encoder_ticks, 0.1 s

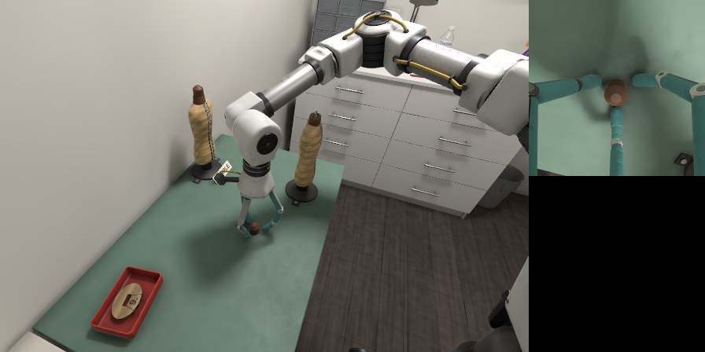R joints 99 48 -117 98 -89 67 -28, 509 -203 14, 0 0 -100, -23 -97 0, 43, tips 0 -28 200, 24 14 199, -24 14 199. Torso joints 339. Base. Camera 376 253 604, 18 -74 -65, -96 -28 5
3174,2591,717,3160,1035,2815,1733,43,0,-28,200,24,14,199,-24,14,199,339,0,0,2048

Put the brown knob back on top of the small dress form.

3174,2591,717,3160,1035,2815,1733,34,0,-22,200,20,12,199,-20,12,199,339,0,0,2048
